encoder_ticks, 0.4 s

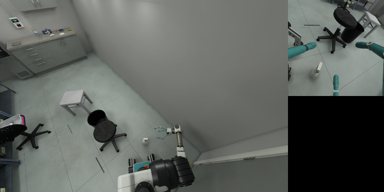R joints -4 19 15 83 78 -87 -6, 412 -247 660, 23 82 -53, 96 -27 1, 112, tips 0 -62 199, 54 31 199, -54 31 199. Torso joints 411. Base. Head -10 52. Camera 58 -21 1929, 60 -10 -79, -17 -99 0
2005,2269,2222,2993,2938,1053,1975,112,0,-62,199,54,31,199,-54,31,199,411,0,0,2048,1935,2640

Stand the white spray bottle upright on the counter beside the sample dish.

2005,2279,2210,2989,2950,1067,1970,111,0,-63,199,54,31,199,-53,32,199,381,0,0,2048,1936,2640
